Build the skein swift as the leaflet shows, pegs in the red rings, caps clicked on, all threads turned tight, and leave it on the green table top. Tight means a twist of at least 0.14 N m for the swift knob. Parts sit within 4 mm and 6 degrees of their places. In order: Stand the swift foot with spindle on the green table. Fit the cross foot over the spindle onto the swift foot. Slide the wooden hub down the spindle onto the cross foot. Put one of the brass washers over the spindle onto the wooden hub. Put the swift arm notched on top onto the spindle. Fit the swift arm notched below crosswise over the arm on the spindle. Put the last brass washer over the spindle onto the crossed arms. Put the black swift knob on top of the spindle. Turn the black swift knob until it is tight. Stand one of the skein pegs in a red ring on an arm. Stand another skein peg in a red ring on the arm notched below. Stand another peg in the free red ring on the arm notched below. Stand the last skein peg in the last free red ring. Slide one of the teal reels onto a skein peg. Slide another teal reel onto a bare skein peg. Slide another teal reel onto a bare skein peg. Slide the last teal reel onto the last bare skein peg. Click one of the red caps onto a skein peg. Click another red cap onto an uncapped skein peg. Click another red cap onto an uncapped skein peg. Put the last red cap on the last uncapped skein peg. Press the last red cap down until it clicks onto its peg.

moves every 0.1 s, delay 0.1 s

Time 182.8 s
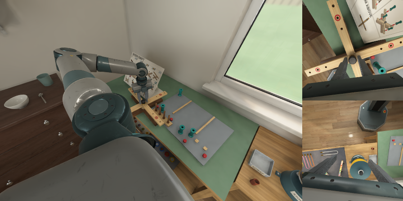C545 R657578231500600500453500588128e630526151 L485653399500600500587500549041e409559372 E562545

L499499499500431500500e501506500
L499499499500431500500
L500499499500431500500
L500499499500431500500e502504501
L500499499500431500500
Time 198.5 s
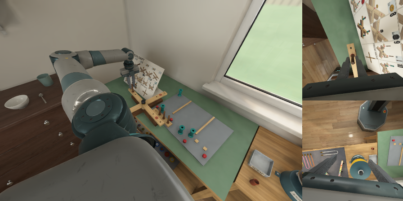C545 R657579231500600500453500588128e631526151 L462644432500600500585500552023e406560370 E562545

L500489499e500502500
L500478499e499503499
L502464497
L506456492500500500503
L518459481
L531468468500499500500
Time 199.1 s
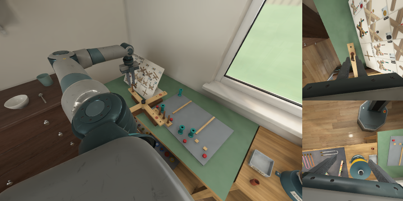C545 R657579231500600500453500588128e631526151 L463635432500600500585500552023e405560369 E562545

L543481457e506500505
L550493451500498500500e511501509
L554502448499498500500
L554508447499498500500
L554512447499498500500
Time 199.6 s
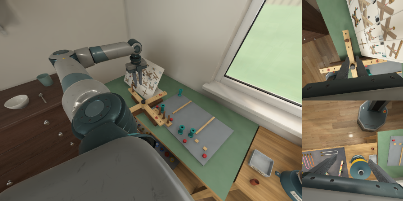C545 R657579231500600500453500588128e631526151 L479627417500600501584500554026e407560370 E562545

L554515447499498499500
L554518447499498499500
L553521448499498499500
L551525450
L548527453500498499500
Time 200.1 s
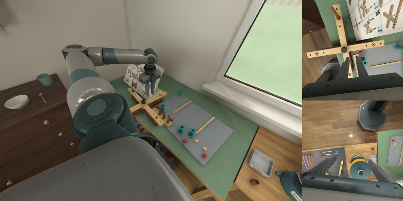C545 R657579231500600500453500588128e630526151 L500634396499600500583500556026e418557379 E562545

L538526462
L526522472
L514514484
hold
hold
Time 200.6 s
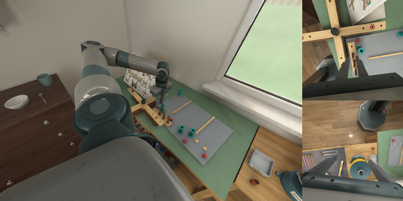C545 R657579231500600500453500588128e630526151 L515644382500600500582500558026e432556386 E562545

hold
hold
L499507499
L499515500
L499525499
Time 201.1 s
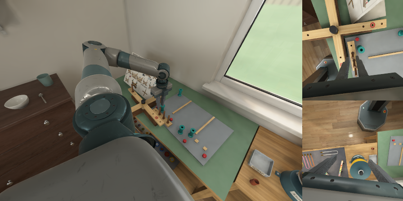C545 R657579231500600500453500588128e630526151 L515646381500600500582500558026e433556387 E562545

L499529500
L499527499
L499521499500500500500
L500512499
hold
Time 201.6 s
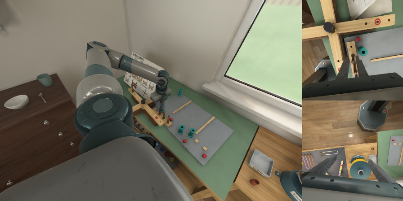C545 R657579231500600500453500588128e630526151 L515656381500600500582500558026e436558388 E562545

hold
L499499499500500500474
hold
hold
hold
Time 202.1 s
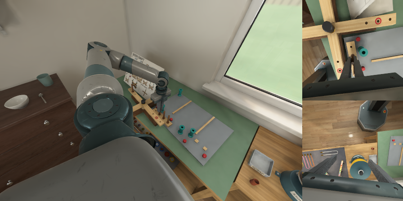C545 R657579231500600500453500588128e630526151 L515657381500600500582500558011e436558388 E562545

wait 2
L499490499
L499480499
L499463499
L497450498
L487444497
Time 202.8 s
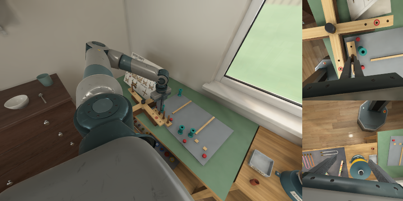C545 R657579231500600500453500588128e630526151 L515652381500600500582500558011e434557387 E562545

L473446496e466500483
Re501503502 L457456494e453506475
L444467493e444511466
L436478492e438514458
L432487491e438514452
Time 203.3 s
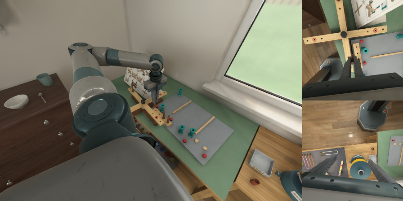C545 R657578231500600500453500588128e630526151 L504632380501600500582499558011e419557379 E562545

L431494490e440514447
L431499491e443511443
L430504491e447509439
L430508491e451507436
L432512491e456506435
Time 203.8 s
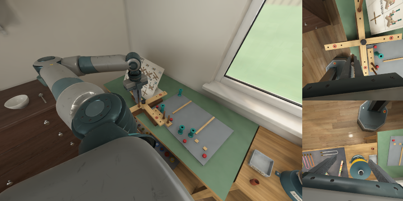C545 R657579231500600500453500588128e631526151 L477630377501600500582500558010e394563357 E562545

L437515492e463503439
L450516493e474502452
L465515495e484502467
L481510497
L491506498
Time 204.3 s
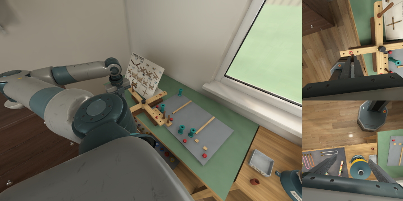C545 R657578231500600500453500588128e631526152 L454635375500600500582500558010e379564334 E562545

L497502499
hold
hold
L499504500
L500509500
L500512500
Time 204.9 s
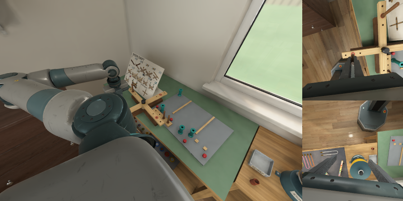C545 R657579231500600500453500588128e631526152 L452638375500600500582500558010e378565332 E562545

L500513499
L500512499e501505501
L499512499501499499500e499506497
L498511498502499498500e498509492
L498510498503500497500
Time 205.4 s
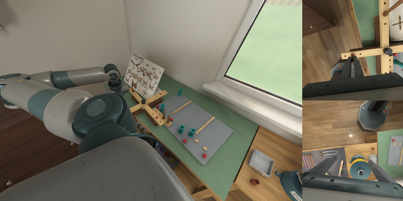C545 R657579231500600500453500588128e631526151 L452643375500600500582500558010e379566332 E562545

L497510497503500496500
L497510497503500496500
L498508498
hold
hold
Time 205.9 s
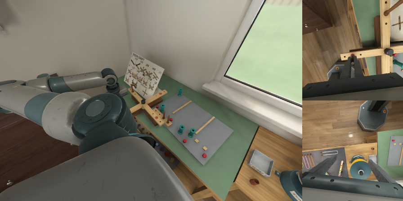C545 R657579231500600500453500588128e631526152 L451647375505600504581493558010e376569326 E562545

hold
L500498500499500501500
L500494500497500503500
L501491501496500505500
L501490501496500505500
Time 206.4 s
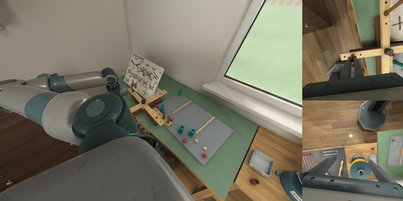C545 R657579231500600500453500588128e631526152 L452646375504600503581495558010e377569327 E562545

L501492500
L501495499499500502512
hold
L499498499
hold
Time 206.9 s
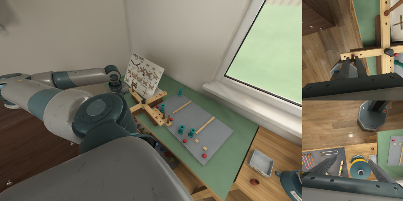C545 R657579231500600500453500588128e631526151 L452644375500600500581500558022e379566333 E562545

hold
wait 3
L500490499e500501500
L500480499e500499500
L502466499e501496502
L506458498500500500504e504492508
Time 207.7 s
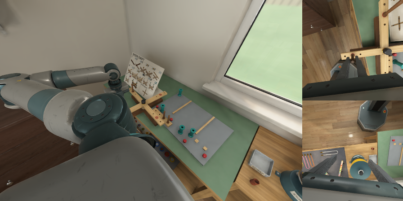C545 R657579231500600500453500588128e631526151 L452640375500600500581500558022e379566332 E562545

L522460498e510490523
L539468498e522492542
L557482497e533493559
L566493497e544494568
L571502497e552494571
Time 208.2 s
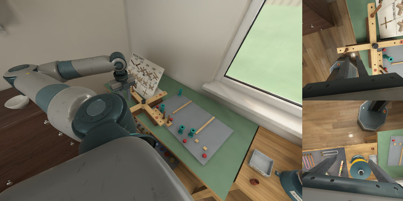C545 R657579231500600500453500588128e631526152 L462628375500600500581500558026e384563343 E562545

L572508497e556493569
L572512496
L571515496
L570518496
L570520496
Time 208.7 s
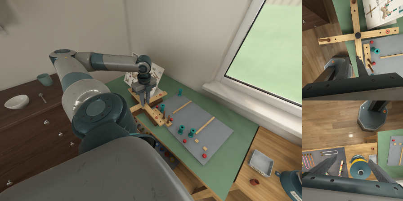C545 R657579231500600500453500588128e631526151 L494632374499600500581501558026e407559370 E562545

L567524496
L563525496
L550525497
L535521497
L519514498
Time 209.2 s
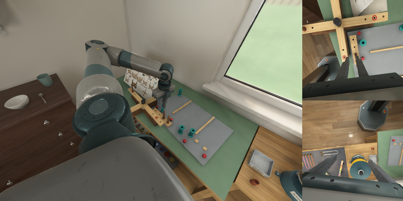C545 R657579231500600500453500588128e630526151 L518642372499600500581501558026e436556388 E562545

hold
hold
hold
hold
hold
L499507500
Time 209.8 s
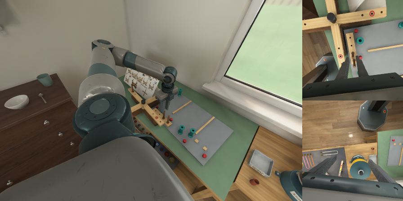C545 R657579231500600500453500588128e630526151 L522645372500600500581500558026e442556390 E562545

L499515500
L499525500
L499529499
L499527499
L499521499
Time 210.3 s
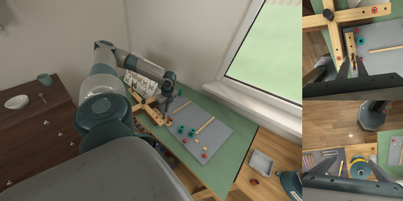C545 R657579231500600500453500588128e630526151 L522653372500600500581500558026e443557391 E562545

hold
hold
hold
L500499499500500499474
hold
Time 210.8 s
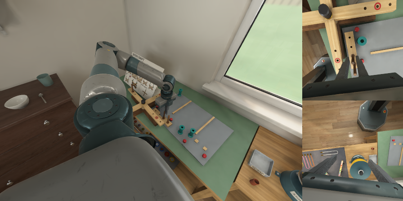C545 R657579231500600500453500588128e630526151 L522657372500600500581500558026e445559391 E562545

hold
hold
L499499499
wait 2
L499490499
L499478499
L499461501
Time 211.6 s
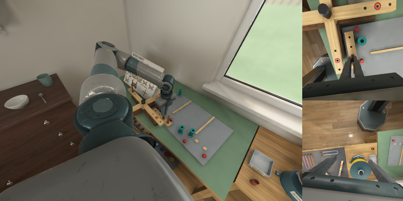C545 R657579231500600500453500588128e630526151 L522657372501600500581500558011e444559391 E562545

L499449505
L498446519
L497451536500500501500
L496462553
L495473564
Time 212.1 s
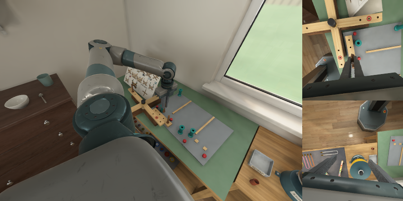C545 R657579231500600500453500588128e630526151 L522639378501600500581499558011e438556389 E562545

L494484571
L494491573
L494497573
L495503570
Re500500502 L495508557e515497506
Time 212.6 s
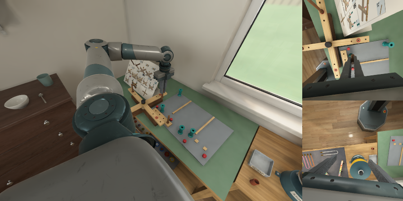C545 R657579231500600500453500588128e630526151 L520632405500600499581501558011e437555388 E562545

L497511542
L498508524
hold
hold
hold
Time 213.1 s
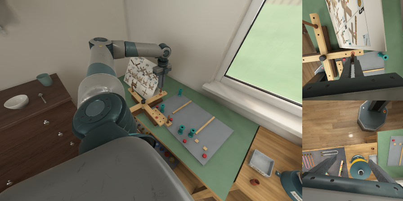C545 R657578231500600500453500588128e630526151 L519635422500600500581500558011e441554390 E562545

hold
hold
L500506500
L499512500
L499516500
L499515499
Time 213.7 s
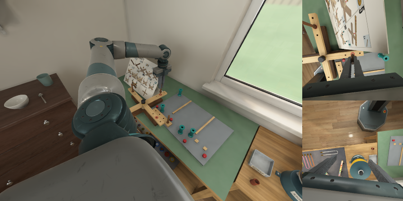C545 R657578231500600500453500588128e630526151 L519637422500600500581500558011e441554390 E562545

L500513499
L499512499
L500511499499500501500
L500510499499500502500
L501509499498500503500
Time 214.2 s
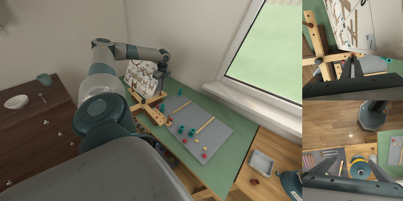C545 R657578231500600500453500588128e630526151 L519643422500600500581501558011e442555390 E562545

L501509500497500504500
L501511500
L501512500498500503500
L500510500
hold
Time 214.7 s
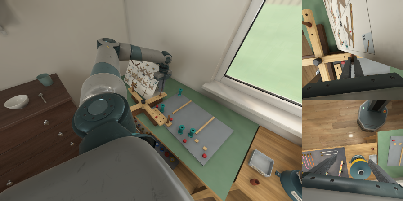C545 R657578231500600500453500588128e630526151 L519647423495600496581506558011e447555392 E562545

hold
hold
L498498499501500498500
L497493498502500497500
L497489497503500496500
L497488497503500495500
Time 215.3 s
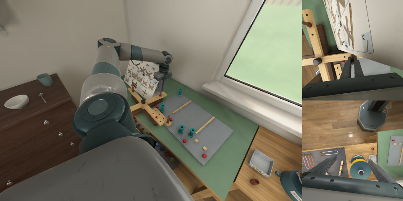C545 R657579231500600500453500588128e630526151 L519646423496600497581505558011e447555392 E562545

L497490497
L498493498501500498512
hold
hold
hold
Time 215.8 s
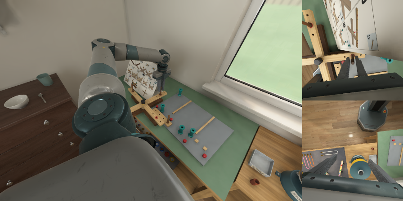C545 R657578231500600500453500588128e630526151 L519644422500600500581500558022e442555390 E562545

hold
hold
L500489499
L500479498
L500465496
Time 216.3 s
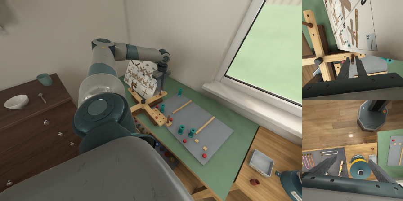C545 R657578231500600500453500588128e630526151 L519642422500600499581500558023e442555390 E562545

L500458491501500500503
L503462475
L506472458
L510486442
L511498433
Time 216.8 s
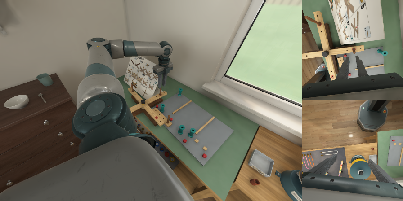C545 R657578231500600500453500588128e630526151 L520629414500600501581500558026e439554389 E562545

L512507428
L512513427
L512518427
L512521428e520499508
Re500499501 L510525430e526499508
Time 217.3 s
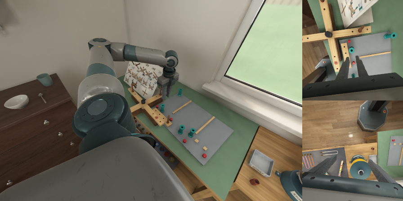C545 R657578231500600500453500588128e630526151 L525633386500600501581499558026e440554389 E562545

L510526434
L507526448
L505521463
L503514479
L501507489
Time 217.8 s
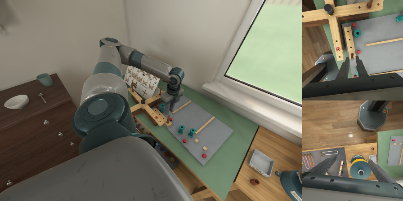C545 R657579231500600500453500588128e630525151 L528643365499600501581500558026e450555393 E562545

L500502496
hold
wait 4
L500499500
hold
hold
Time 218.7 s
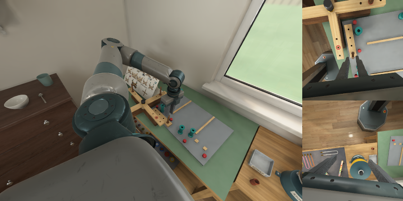C545 R657578231500600500453500588128e630525151 L529644363500600500581500558026e452555393 E562545

hold
L499507500
L499515500
L499525500
L499530499
L499527499
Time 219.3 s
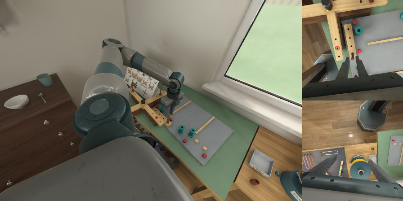C545 R657578231500600500453500588128e630525151 L529648364500600500581500558026e453556393 E562545

L499521499
L499511499
hold
L499501499
L499500499500500500475
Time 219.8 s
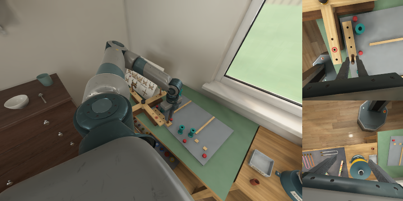C545 R657578231500600500453500588128e630525151 L529656364500600500581500558026e455559393 E562545

hold
hold
hold
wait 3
L499490499
L499480499
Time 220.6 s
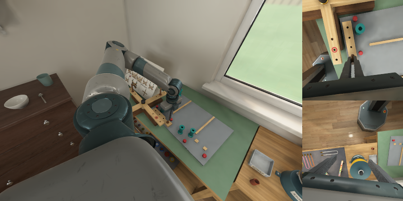C545 R657578231500600500453500588128e630525151 L529657364500600500581500558011e455559393 E562545

L498463499
L495451499
L485447500
L473451501
L459467502
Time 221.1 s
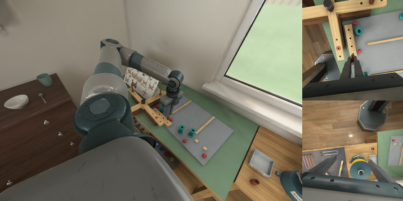C545 R657578231500600500453500588128e630525151 L527643364500600500581500558011e449556392 E562545

L450483502
L453499502
L464506501500500500500
L480507501
hold
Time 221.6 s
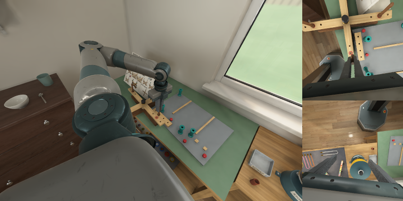C545 R657578231500600500453500588128e630525151 L511636365500600500581500558011e429556385 E562545

L497501500
L499500499
hold
hold
hold
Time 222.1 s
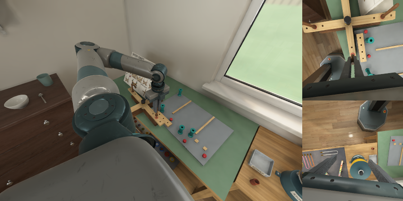C545 R657579231500600500453500588128e630525151 L508637365500600500581500558011e426556384 E562545

L500503499
L500508499
L500511499
L500512499
L500512499
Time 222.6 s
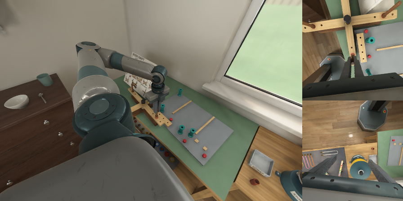C545 R657578231500600500453500588128e630525151 L509640365500600500581500558011e427556384 E562545

L499511499
L500510499501500501500
L500509498503500502500
L501509498504500503500
L501509497505500503500
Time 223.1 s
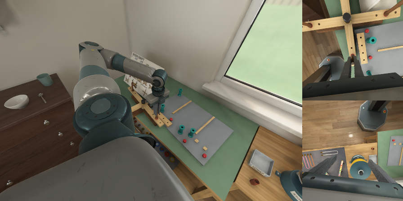C545 R657578231500600500453500588128e630525151 L509644365499600502581500558011e429557385 E562545

L501510497504500503500
L500511497504500502500
hold
hold
L499505499
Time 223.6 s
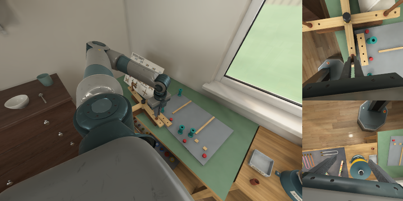C545 R657579231500600500453500588128e630525151 L509647365495600508581499558011e436557388 E562545

hold
hold
L499499500497500499500
L498494501495500497500
L498490502494500496500
L497488502494500495500
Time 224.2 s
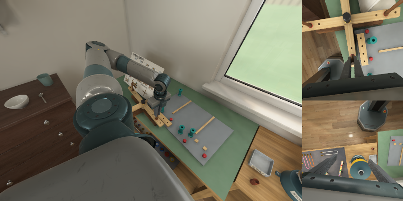C545 R657579231500600500453500588128e630525151 L509646365496600506581500558011e434557387 E562545

hold
L499494500498500498512
L500497499
hold
hold
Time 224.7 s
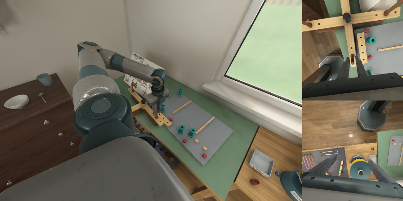C545 R657578231500600500453500588128e630525151 L509644365500600500581500558023e428557385 E562545

hold
hold
hold
L499490499
L499478499
L501464498
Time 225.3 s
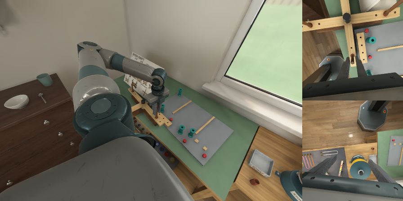C545 R657578231500600500453500588128e630525151 L509643365500600500581500558023e428557384 E562545

L507456496500500500524
L521463489
Re501501502 L537477482e550491522
L552497475
L560512472
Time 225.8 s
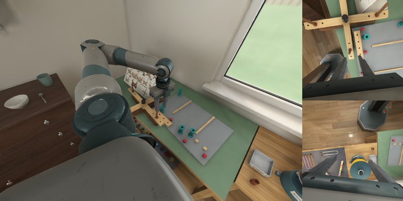C545 R657578231500600500453500588128e631525151 L516630362500600500581500558047e433555387 E562545

L561524471
L560533470
L556540472
L550544474
L537542481e558516500
